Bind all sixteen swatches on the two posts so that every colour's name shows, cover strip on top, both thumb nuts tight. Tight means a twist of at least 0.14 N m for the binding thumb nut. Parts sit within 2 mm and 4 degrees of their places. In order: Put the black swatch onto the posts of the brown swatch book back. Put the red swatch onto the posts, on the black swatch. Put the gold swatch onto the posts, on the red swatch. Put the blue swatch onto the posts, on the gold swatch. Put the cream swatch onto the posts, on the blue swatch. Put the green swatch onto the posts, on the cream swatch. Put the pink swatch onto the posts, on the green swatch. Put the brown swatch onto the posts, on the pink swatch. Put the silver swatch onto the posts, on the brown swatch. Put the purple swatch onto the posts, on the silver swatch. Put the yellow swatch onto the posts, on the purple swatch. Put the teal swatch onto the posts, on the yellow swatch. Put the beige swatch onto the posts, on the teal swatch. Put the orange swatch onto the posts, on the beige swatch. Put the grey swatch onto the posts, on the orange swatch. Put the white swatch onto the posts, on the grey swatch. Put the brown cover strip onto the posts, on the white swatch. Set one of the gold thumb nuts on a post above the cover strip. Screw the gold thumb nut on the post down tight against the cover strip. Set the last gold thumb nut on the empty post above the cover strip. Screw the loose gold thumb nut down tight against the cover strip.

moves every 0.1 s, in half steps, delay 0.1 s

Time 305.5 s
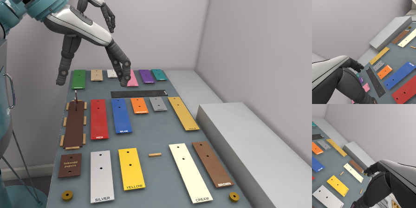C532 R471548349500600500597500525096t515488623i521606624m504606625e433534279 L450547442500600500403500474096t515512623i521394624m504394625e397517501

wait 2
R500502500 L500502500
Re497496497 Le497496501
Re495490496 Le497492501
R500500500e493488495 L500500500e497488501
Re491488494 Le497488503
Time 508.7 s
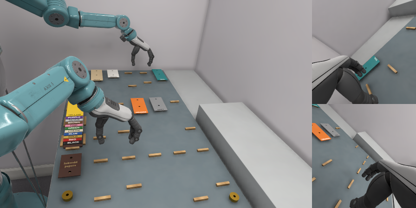C532 R481601366500600500597500525065t516507624i522587626m504587625e442543288 L489605519500600500403500476066t515494624i521413626m504413626e402545483

Re506512496 Le490528509
Re509516495 L498500499e489532511
R502496501e508516497 Le491530512
Re510520495 Le493534512
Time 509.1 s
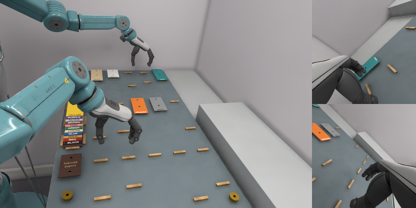C532 R481600366500600500597500525065t516507624i522587626m504587625e444545287 L489605518500600500403500476066t515494624i521413626m504413626e401551485

Re510522495 Le493536512
Re512524496 Le495538513
R500498500e514524497 Le497538514
Re516526498 Le496540516
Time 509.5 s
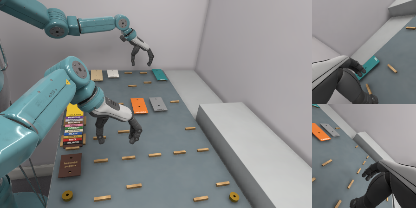C532 R481600366500600500597500525065t516507624i522587626m504587625e446550286 L489605518500600500403500476066t515494624i521413626m504413626e399558487

Re516528498 Le498540516
Re517528500 Le500538515
Re517528500 Le501536513
Re517528500 Le503536514
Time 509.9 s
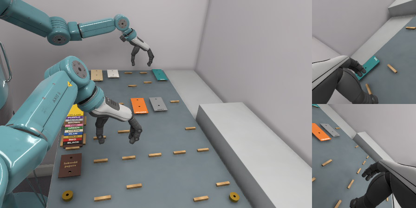C532 R481600365500600500597500524065t516507624i522587626m504587625e449556286 L489605518500600500403500476066t515494624i521413626m504413626e398567490

Re519528501 Le505536515
Re520528504 Le505536515
Re520528504 Le505534515
Re520528504 Le508534514
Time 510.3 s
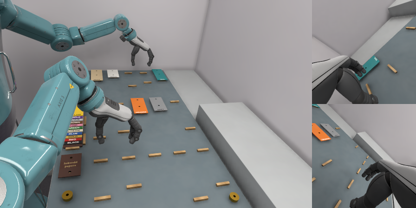C532 R481600365500600500597500525065t516507624i522587626m504587625e453562286 L489605518500600500403500476066t515494624i521413626m504413626e399575493

Re521528506 Le509534514
Re523530507 Le509534514
R499500502e523528507 Le510534513
Re522526509 Le512532513
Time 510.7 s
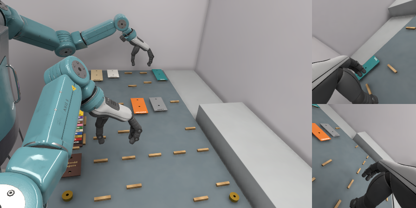C532 R481600365500600500597500525065t516507624i522587626m504587625e458568288 L489605518500600500403500476066t515494624i521413626m504413626e401582496

R500502500e522526509 Le512530513
Re522526509 L500502500e512528513
Re519520507 Le511524511
Re515516506 Le508518507
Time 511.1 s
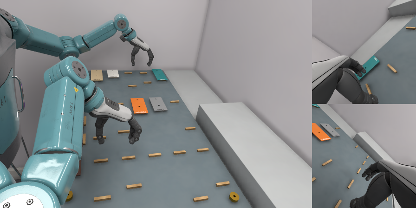C532 R481600366500600500597500525065t516507624i522587626m504587625e463574289 L489605518500600500403500476066t515494624i521413626m504413626e403589499

Re511512504 Le507514505
R500502500e509510504 Le507512505
Re507508503 L502502501
hold
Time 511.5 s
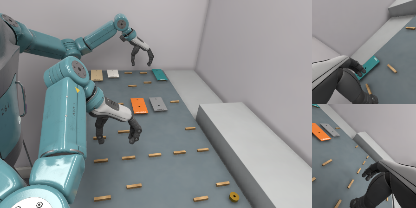C532 R481600365500600500597500525065t516507624i522587626m504587625e465577291 L489605518500600500403500476066t515494624i521413626m504413626e405592500

L500502500
hold
hold
hold
hold
